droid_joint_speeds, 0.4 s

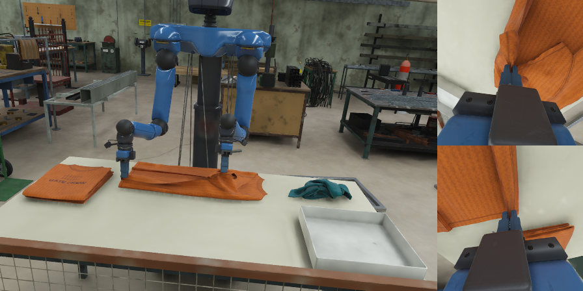R joints 15 8 104 2 -105 -105, 487 -317 60, 12 0 -99, 99 0 12, 7. L joints -13 0 123 -4 -105 -69, 464 141 119, 31 0 -95, -94 -16 -31, 4. Torso joints 690. Base. Camera 1822 178 736, -94 -5 -35, -7 100 6

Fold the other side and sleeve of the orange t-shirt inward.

[0.02, -0.09, 0.07, -0.01, -0.02, -0.03, 0.93, -0.06, -0.19, 0.10, 0.01, -0.09, 0.41, 0.93, 0.000, 0.000, 0.000, 0.000]
